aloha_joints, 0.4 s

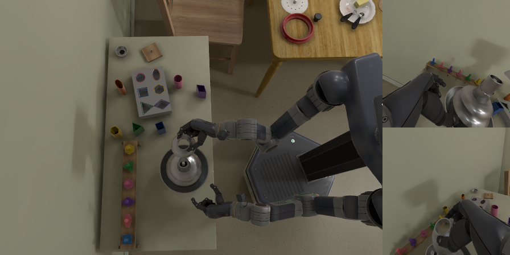R joints -16 48 10 105 148 90 -105, 615 -208 327, 76 28 -59, 35 -94 0, 27, tips 15 16 124, 14 71 125, 6 45 63, -10 42 56, -22 42 51. L joints -24 31 12 95 12 -66 49, 599 -19 197, 25 -77 -58, -95 -31 0, 51, tips 15 -2 125, 15 -92 125, 6 -43 74, -10 -40 66, -21 -39 60. Torso joints 523. Base. Camera 675 33 1499, -8 -24 -97, -95 31 1
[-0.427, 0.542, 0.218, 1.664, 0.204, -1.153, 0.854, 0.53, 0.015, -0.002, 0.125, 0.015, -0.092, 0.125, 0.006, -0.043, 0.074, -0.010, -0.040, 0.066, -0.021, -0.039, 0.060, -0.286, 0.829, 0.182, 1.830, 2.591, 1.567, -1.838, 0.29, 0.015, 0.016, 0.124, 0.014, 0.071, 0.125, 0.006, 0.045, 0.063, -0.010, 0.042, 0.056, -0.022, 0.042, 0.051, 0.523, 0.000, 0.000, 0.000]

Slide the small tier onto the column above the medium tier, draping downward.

[-0.427, 0.542, 0.218, 1.665, 0.204, -1.153, 0.854, 0.53, 0.015, -0.002, 0.125, 0.014, -0.092, 0.125, 0.006, -0.043, 0.074, -0.010, -0.040, 0.067, -0.021, -0.039, 0.059, -0.362, 0.841, 0.148, 1.745, 2.569, 1.529, -1.756, 0.13, 0.017, 0.048, 0.115, 0.019, 0.040, 0.114, 0.006, 0.045, 0.063, -0.010, 0.042, 0.057, -0.021, 0.042, 0.051, 0.523, 0.000, 0.000, 0.000]
